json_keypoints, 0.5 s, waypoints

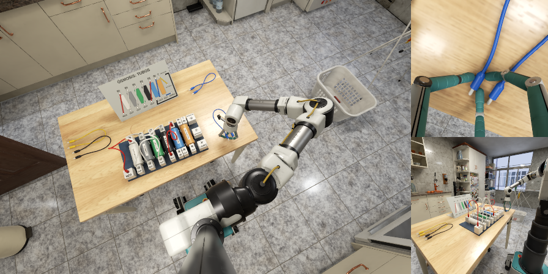R 373 -347 12, 0 0 -100, -6 -100 -1, 22, tips 0 -16 200, 15 9 199, -16 10 199. Base. Camera 43 -34 1122, 32 -15 -93, -44 -90 0
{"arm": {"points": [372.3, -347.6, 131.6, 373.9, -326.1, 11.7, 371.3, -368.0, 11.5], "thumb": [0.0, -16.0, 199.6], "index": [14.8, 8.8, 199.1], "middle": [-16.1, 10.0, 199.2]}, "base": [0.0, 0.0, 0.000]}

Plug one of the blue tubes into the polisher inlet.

{"arm": {"points": [372.0, -348.4, 130.2, 372.9, -338.1, 10.3, 371.6, -358.0, 10.2], "thumb": [0.0, 0.7, 193.7], "index": [-3.2, -2.1, 191.8], "middle": [2.0, -1.3, 192.3]}}
